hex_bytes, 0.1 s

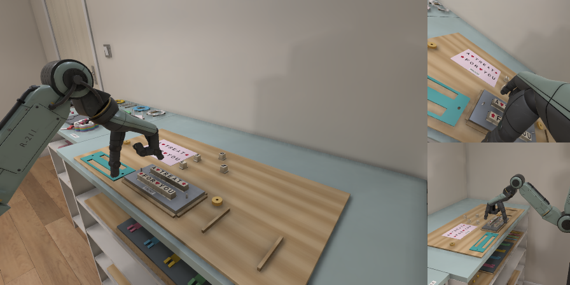R -204 287 533, -2 100 0, 71 1 70, 77, tips 19 -9 148, 19 122 149, 8 52 89, -13 48 80. Base. Camera 1220, 0 40 92, 100 1 0

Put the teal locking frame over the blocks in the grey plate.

8977E97FC7FA81A7E77508018288008007D2800800800800800800800800800800
